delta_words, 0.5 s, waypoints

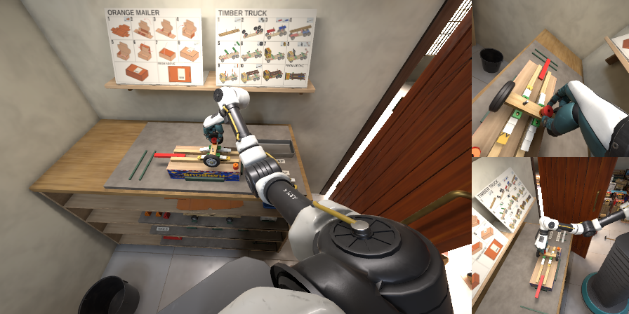R -99 500 593, 0 100 1, -99 0 14, 10, tips 15 29 124, 16 64 125, 6 44 64, -9 41 57, -21 41 52. Base. Head -33 46. Camera 689, 0 72 69, 100 0 0

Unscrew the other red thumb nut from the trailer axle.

R right 1 near 1 tipnear 1 cw 11 open 5t500496500i500505500m500499505r500499503l500499503 B500500500
